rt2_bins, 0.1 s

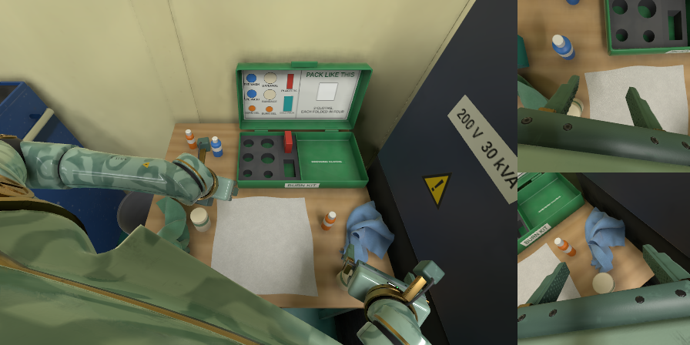R 336 -120 158, 74 -1 -67, -1 -100 0, 110. L 343 280 136, 46 11 -88, 23 -97 0, 71. Base. Head 29 54. Camera 105 35 662, 51 28 -81, 48 -88 0

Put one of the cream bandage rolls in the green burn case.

0 128 128 128 128 128 128 0 114 132 127 128 128 124 91 128 128 128 128 128
